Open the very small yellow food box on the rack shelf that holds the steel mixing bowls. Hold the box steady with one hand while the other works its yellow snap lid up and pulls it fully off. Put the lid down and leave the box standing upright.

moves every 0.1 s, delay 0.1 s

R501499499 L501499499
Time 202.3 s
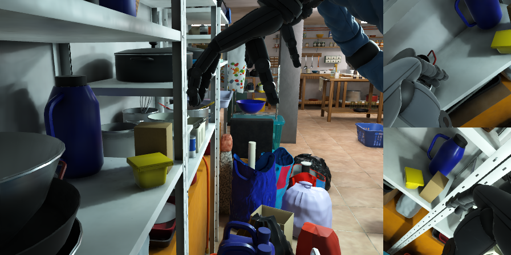C513 R553506470500600500401500517096t517487622i529606624m506607625r482607621e630502504 L517517382500600500599500483096t517513622i529394623m506393625r482393621e565504311

Rm500498500
Rm500481499r501490501
Rm500456486r504458495
R502498498i500499500m500445464r505437468
Rm500458457r504448448
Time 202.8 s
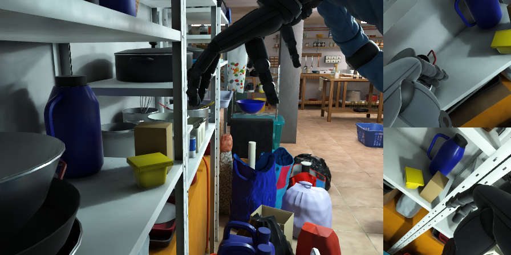C513 R553506470500600500401500517080t517487622i529606624m506562610r486563614e630502504 L517517382500600500599500483096t517513622i529394623m506393625r482393621e565504311

Rm500481469r501477454
Rr500496476
Rm500499494
Rm500500495r500500497
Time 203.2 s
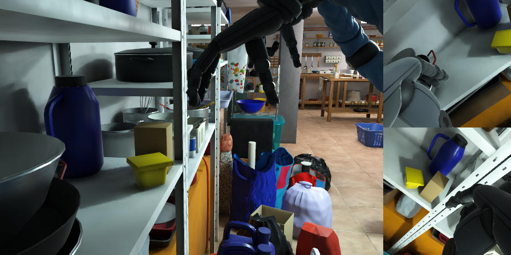C513 R553506469500600500401500517070t517487622i529605624m506544578r487540568e630502504 L517517382500600500599500483096t517513622i529394623m506393625r482393621e565504311

hold
Lr501511501
Lr504542495
Lr505563468
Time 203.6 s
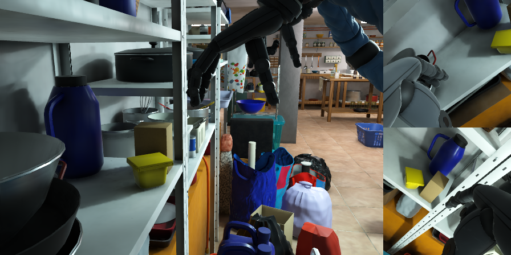C513 R553506469500600500401500517071t517487622i529605624m506544575r487540566e630502504 L517517382500600500599500483096t517513622i529394623m506393625r484409622e565504311

Lr504552450
Lr501524457
hold
Lr500501493
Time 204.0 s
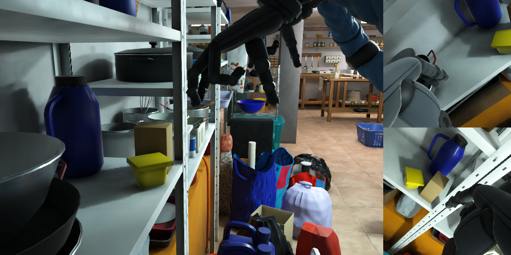C513 R553506469500600500401500517071t517487622i529605624m506544575r487540566e630502504 L517517382500600500599500483096t517513622i529394623m506393625r487460572e565504311

Lr500500495
R495507495503498501500 L499501503503501499500r500499496
R486519490506494501500 L495506511508502496500
R478529485509491502500 L490510519512503494500
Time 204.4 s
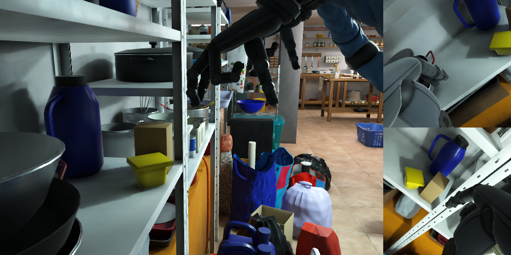C513 R551510468499600504401499513071t517487622i529605624m506544575r487540566e628503504 L516518385503600505598498482096t517513622i529394623m506393625r487460567e564505312

R473535482512490503500 L487512523514504493500
R471537481512490503500 L489513523516504492500
R470535480512489502500e477505490 L490513521516504493500
R467532480512489502500e476503487 L491513520516504493500
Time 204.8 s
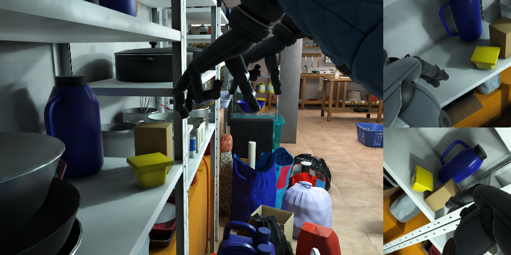C513 R535528460493597524400495494071t517487622i529605624m506544575r487540566e619506501 L510524397517594529596491473096t517513622i529394623m506393625r487460567e560514316

R464529480511490503500e473504484 L492513518516504493500
R461527481510490503500e470506481 L492513516516504493500
R459524481510491503500 L493513514516504492500
R458520482510491503500 L495514513516505492500
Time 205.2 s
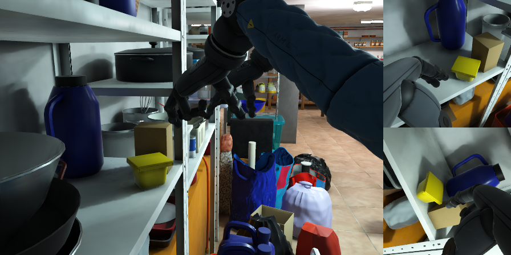C513 R517540452486592537403494478071t517487622i529605624m506544575r487540566e607508493 L507530406531582549593487465096t517513622i529394623m506393625r487460567e557524317

R456515482509492503500 L496514511516505493500
R454511483508493503500 L498514509515504493500
R453508484507493502500e470507462 L498514507515504492500
R453505484507494502500 L499514506516504492500
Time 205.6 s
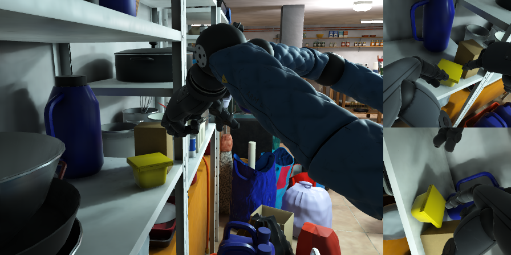C513 R496545446479586546406495467071t517487622i529605624m506544575r487540566e594511479 L506537410543564563588485455096t517513622i529394623m506393625r487460567e555536317

R452501485506494503500 L501514504516504492500
R457499487505495502500 L503514502516504492500
R466498490504497502500 L504514501515504493500
R479497494503498502500 L505515499515504493500e502529498
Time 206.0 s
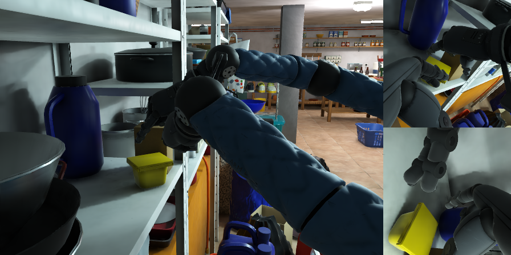C513 R479546441475583551408496461071t517487622i529605624m506544575r487540566e583517459 L506542412553545572584487447096t517513622i529394623m506393625r487460567e555550315

R493497498 L506514498516505492500e504529499
L507514497516505492500
L508515495515504492500
L510515493515504492500
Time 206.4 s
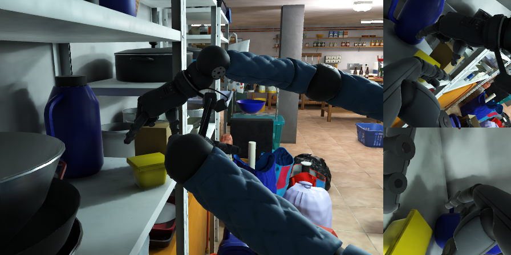C513 R477546440474582551408496460071t517487622i529605624m506544575r487540566e582517456 L509549410562517576578491438096t517513622i529394623m506393625r487460567e557563314

L510515490515504492500
L511515489516505492500
L513515488516505492500
L512513489514504493500
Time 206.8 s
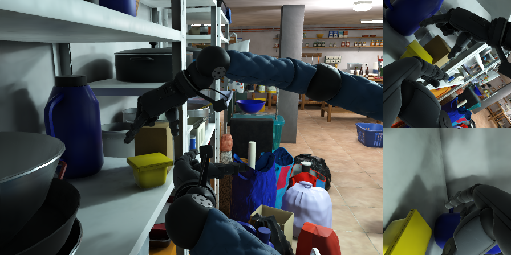C513 R476546440474582551408496460071t517487622i529605624m506544575r487540566e582517456 L513554405567494574574496432096t517513622i529394623m506393625r487460567e562578313

L510510491511503495500
L507506494507502497500
hold
hold
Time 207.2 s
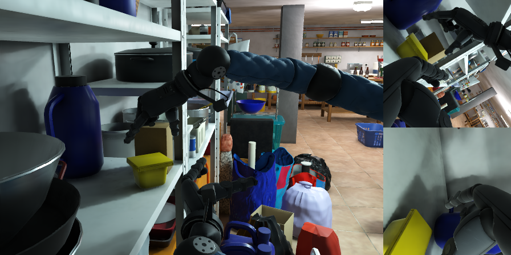C513 R476546440474582551408496460071t517487622i529605624m506544575r487540566e582517456 L516557402569483570572500430096t517513622i529394623m506393625r487460567e566585314

R502499500
hold
L502498500
R504498500 L503497500
L503497500
hold
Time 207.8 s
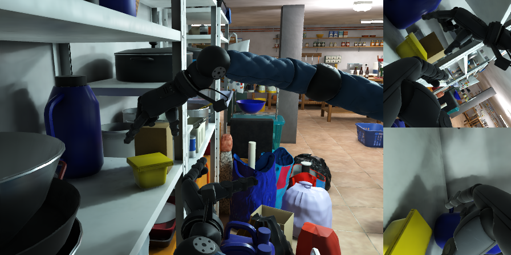C513 R477545440474582551408496460071t517487622i529605624m506544575r487540566e582517456 L516557403569483570571500430096t517513622i529394623m506393625r487460567e566585313

L502499500
hold
R502500500
R501512504
R499525509
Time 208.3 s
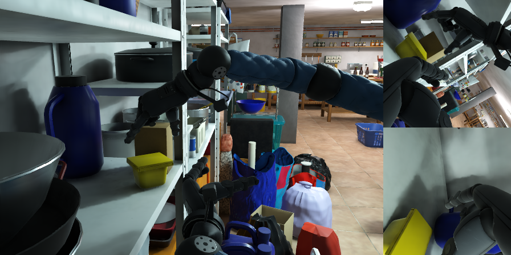C513 R477549441474582551408496460071t517487622i529605624m506544575r487540566e582518457 L516557403569483570571500430096t517513622i529394623m506393625r487460567e566585313

R497529511
R497527510
R498523509500501500500
R499518507e498509500 Le499499503
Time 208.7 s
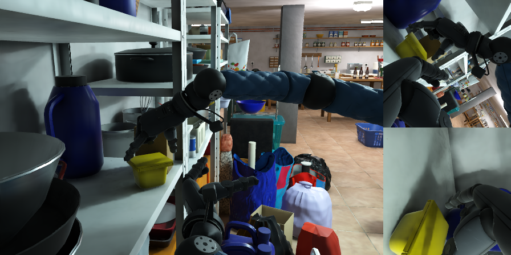C513 R474561446475582552408496461071t517487622i529605624m506544575r487540566e581525461 L516557403569483570571500430096t517513622i529394623m506393625r487460567e566585313

R501510504
hold
hold
Rt500502501i499494502
Rt500505501i499490501
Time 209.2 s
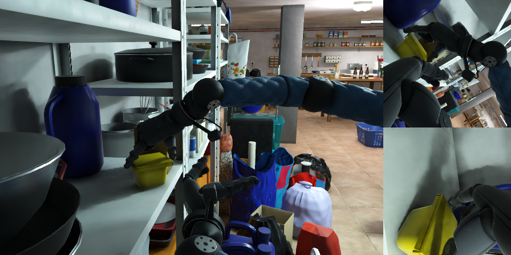C513 R474563447474582552408496461070t517487622i529605624m506544575r487540566e581525461 L516557403569483570571500430096t517513622i529394623m506393625r487460567e566585314

Rt500504501
Rt500504501i500499500
Rt500516503i499490502m500500499r500500499
Rt500530503i498475502m500500497r500500497
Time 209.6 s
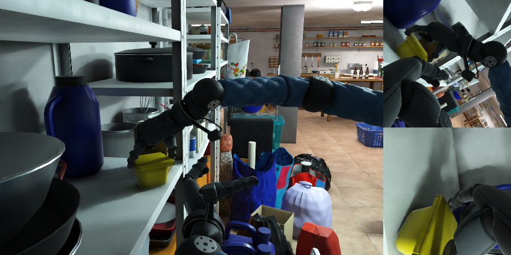C513 R474563447475582552408496461062t517492623i528598625m506544574r487540566e581525461 L516557403569483570571500430096t517513622i529394623m506393625r487460567e566585314

Rt502541501i497461499
Ri497461499m500500497r500500497
Rt505538500i497460498m500500497r500500497
Rm500500497r500500497
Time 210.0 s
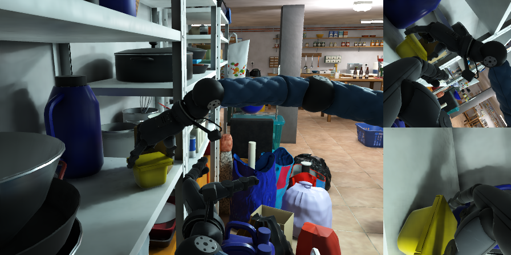C513 R474563447474582552408496461058t514495624i528597625m506544571r487540563e581525461 L516557403569483570571500430096t517513622i529394623m506393625r487460567e566585314

Ri497461498m500500497r500500497
R503497500
R510486498t506537500m500500497r500501497
R519474496500499500500
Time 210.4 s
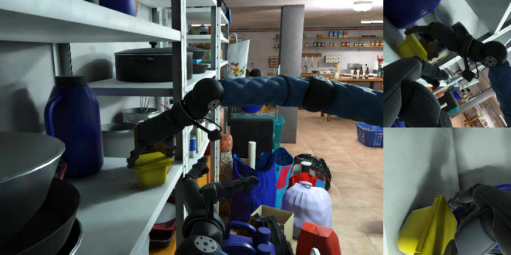C513 R475562446475582552408496461058t514496624i528597625m506544568r487540560e581524463 L516557403569483570571500430096t517513622i529394623m506393625r487460567e566585314

R532470495
R542474494500498500500t506537500m500500497r500501499
R548481493500497500500e522480531
R551487491500497499500e523482528
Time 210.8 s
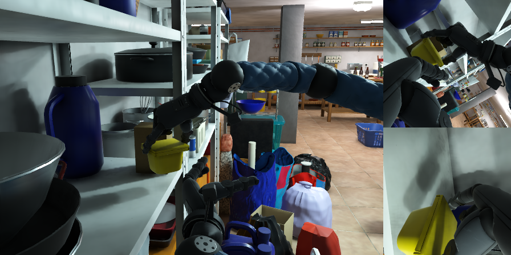C513 R492550443472581551409495458058t516496624i528597625m506544564r487542557e590514476 L516557403569483570571500430096t517513622i529394623m506393625r487460567e566585314

R551489488500496499500e521487524
R549490485499495499500e519490520
R547491479499494499500e516490514
R545491473500493499500e512490508
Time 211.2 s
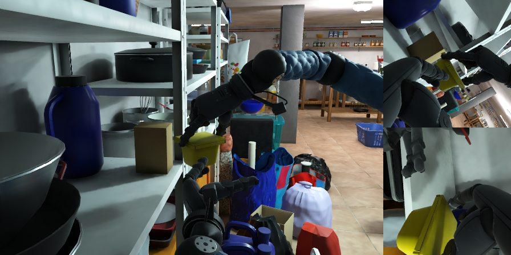C513 R511547438469582549412495452058t516496624i528597625m506544563r487542557e600508485 L516557403569483570571500430096t517513622i529394623m506393625r487460567e566585314

R541492467500491499500e507491502
R537493464500490499500e503492497
R529495467500491499500e500493494
R521496473500492499500
